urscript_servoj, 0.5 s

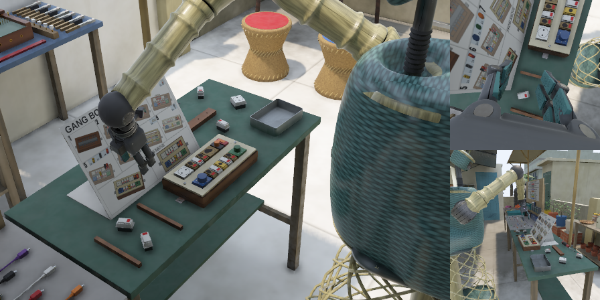R joints 127 -12 51 87 -57 -74 -3, 684 200 1005, 12 -37 -92, -97 15 -19, 58. Torso joints 641. Base. Camera -111 1146 1905, 39 -71 -59, -88 -47 -2
servoj([2.2093, -0.2040, 0.8850, 1.5222, -0.9887, -1.2917, -0.0611])
rq_move(124)
set_torso([0.641])
set_base([0.000, 0.000, 0.0000])

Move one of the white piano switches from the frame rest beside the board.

servoj([2.0248, -0.3025, 0.9261, 1.3568, -1.1518, -1.4326, -0.3485])
set_torso([0.642])
set_base([0.000, 0.000, 0.0002])
